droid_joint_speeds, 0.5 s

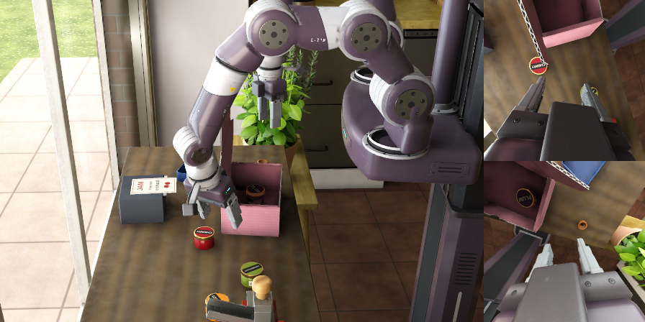R joints 6 16 32 120 0 13 -40, 332 -215 182, -1 0 -100, 57 -82 -1, 50. L joints 10 37 38 80 25 42 -147, 417 189 126, -19 -32 -93, -90 44 3, 72. Torso joints 786. Base. Camera 268 1317 871, 8 -88 -47, -100 -9 0

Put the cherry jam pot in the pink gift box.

[0.00, -0.01, 0.00, 0.01, 0.00, -0.01, 0.00, 0.47, -0.16, 0.59, -0.27, -0.60, -0.06, 0.31, 0.03, 0.23, 0.000, 0.000, 0.000, 0.000]
